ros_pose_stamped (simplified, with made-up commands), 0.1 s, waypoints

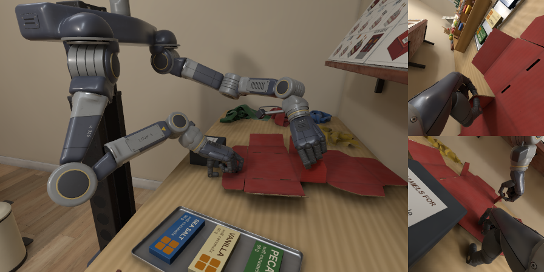R 412 -72 6, 23 6 -97, 94 24 24, 31, tips 16 15 107, 16 78 107, 6 44 74, -10 40 66, -21 39 60. L 646 -89 79, 38 2 -93, -5 100 0, 0, tips 18 -36 106, 20 -50 108, 6 -44 63, -10 -41 57, -21 -41 52. Base. Camera 525 -714 378, -27 90 -34, 96 28 -1
right_pose: {position: {x: 0.4118, y: -0.0721, z: 0.0062}, orientation: {x: 0.609, y: 0.784, z: 0.094, w: 0.075}}
right_gripper: {position: 0.0307}
right_thumb: {thumb_x: 0.0160, thumb_y: 0.0153, thumb_z: 0.1071}
right_index: {index_x: 0.0158, index_y: 0.0784, index_z: 0.1074}
right_middle: {middle_x: 0.0064, middle_y: 0.0436, middle_z: 0.0740}
right_ring: {ring_x: -0.0099, ring_y: 0.0401, ring_z: 0.0663}
right_little: {little_x: -0.0215, little_y: 0.0391, little_z: 0.0598}
left_pose: {position: {x: 0.6461, y: -0.0889, z: 0.0794}, orientation: {x: -0.024, y: 0.981, z: 0.003, w: 0.192}}
left_gripper: {position: 0.0000}
left_thumb: {thumb_x: 0.0180, thumb_y: -0.0365, thumb_z: 0.1061}
left_index: {index_x: 0.0198, index_y: -0.0502, index_z: 0.1076}
left_middle: {middle_x: 0.0064, middle_y: -0.0443, middle_z: 0.0629}
left_ring: {ring_x: -0.0102, ring_y: -0.0414, ring_z: 0.0567}
left_little: {little_x: -0.0215, little_y: -0.0408, little_z: 0.0516}
base: {forward: 0.0000, left: 0.0000, turn_left: 0.000}

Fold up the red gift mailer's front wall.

right_pose: {position: {x: 0.4145, y: -0.0725, z: 0.0086}, orientation: {x: 0.610, y: 0.777, z: 0.121, w: 0.099}}
right_gripper: {position: 0.0308}
right_thumb: {thumb_x: 0.0159, thumb_y: 0.0151, thumb_z: 0.1070}
right_index: {index_x: 0.0162, index_y: 0.0789, index_z: 0.1079}
right_middle: {middle_x: 0.0064, middle_y: 0.0436, middle_z: 0.0749}
right_ring: {ring_x: -0.0099, ring_y: 0.0401, ring_z: 0.0664}
right_little: {little_x: -0.0212, little_y: 0.0393, little_z: 0.0598}
left_pose: {position: {x: 0.6462, y: -0.0892, z: 0.0792}, orientation: {x: -0.023, y: 0.981, z: 0.004, w: 0.192}}
left_thumb: {thumb_x: 0.0188, thumb_y: -0.0473, thumb_z: 0.0994}
left_index: {index_x: 0.0216, index_y: -0.0398, index_z: 0.1001}
left_middle: {middle_x: 0.0064, middle_y: -0.0443, middle_z: 0.0628}
left_ring: {ring_x: -0.0104, ring_y: -0.0428, ring_z: 0.0559}
left_little: {little_x: -0.0209, little_y: -0.0402, little_z: 0.0521}
base: {forward: 0.0006, left: 0.0002, turn_left: 0.000}
